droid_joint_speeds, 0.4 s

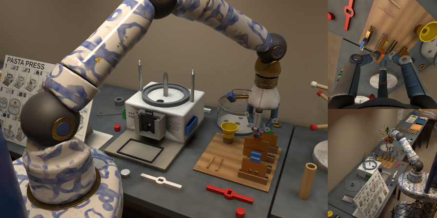R joints 34 48 -28 80 25 59 -54, 401 -430 141, 0 1 -100, 97 -24 0, 2, tips 0 -13 146, 5 5 144, -5 5 145. Torso joints 571. Base. Camera -427 -347 654, 85 20 -48, 22 -97 -2

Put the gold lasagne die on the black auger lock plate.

[-0.45, -0.50, -0.07, 0.60, -0.15, -0.13, 0.28, 0.80, 0.000, 0.000, 0.000, 0.000, 0.000, 0.000, 0.000, 0.000, 0.000, 0.000, 0.000, 0.000, 0.000]
